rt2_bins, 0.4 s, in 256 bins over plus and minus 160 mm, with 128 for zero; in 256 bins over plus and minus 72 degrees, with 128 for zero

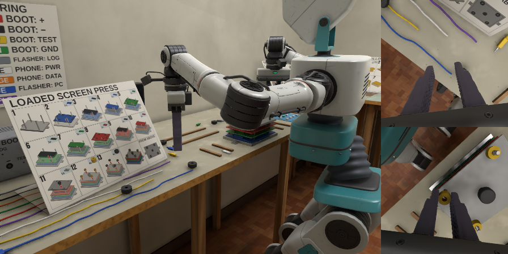R 261 -66 122, 0 0 -100, 87 50 0, 21. L 367 435 97, 0 -1 -100, 63 -78 0, 37. Base. Camera -136 1072 390, 56 -78 -28, -82 -58 -1

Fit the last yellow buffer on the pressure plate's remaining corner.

0 128 128 128 128 128 128 223 150 221 121 127 128 152 181 128 128 128
